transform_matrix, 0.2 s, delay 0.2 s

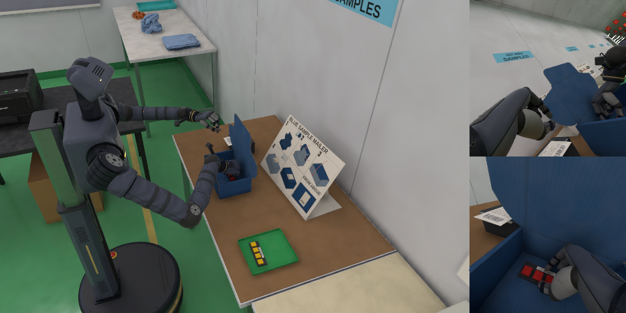R 589 53 21, 5 42 -90, 100 4 7, 12, tips 16 28 124, 15 66 125, 7 45 64, -10 43 57, -22 42 51. L 579 236 161, 56 -62 -56, -37 41 -83, 0, tips 15 -37 124, 16 -56 125, 6 -43 74, -10 -40 66, -22 -39 60. Base. Camera 202 -1211 1131, 24 76 -61, 95 -31 0
right matrix: -0.068 0.996 0.049 0.589 0.905 0.041 0.424 0.053 0.420 0.073 -0.904 0.021; gripper: 0.012; thumb: 0.016 0.028 0.124; index: 0.015 0.066 0.125; middle: 0.007 0.045 0.064; ring: -0.010 0.043 0.057; little: -0.022 0.042 0.051
left matrix: -0.742 -0.375 0.556 0.579 -0.671 0.414 -0.615 0.236 0.000 -0.829 -0.559 0.161; gripper: 0.000; thumb: 0.015 -0.037 0.124; index: 0.016 -0.056 0.125; middle: 0.006 -0.043 0.074; ring: -0.010 -0.040 0.066; little: -0.022 -0.039 0.060
base: 0.000 0.000 0.000

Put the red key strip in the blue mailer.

right matrix: -0.067 0.997 0.049 0.590 0.905 0.040 0.423 0.053 0.419 0.073 -0.905 0.018; gripper: 0.018; thumb: 0.015 0.022 0.124; index: 0.015 0.071 0.126; middle: 0.007 0.043 0.072; ring: -0.010 0.041 0.062; little: -0.021 0.040 0.059
left thumb: 0.015 -0.038 0.124; index: 0.016 -0.056 0.126; middle: 0.006 -0.043 0.075; ring: -0.011 -0.040 0.066
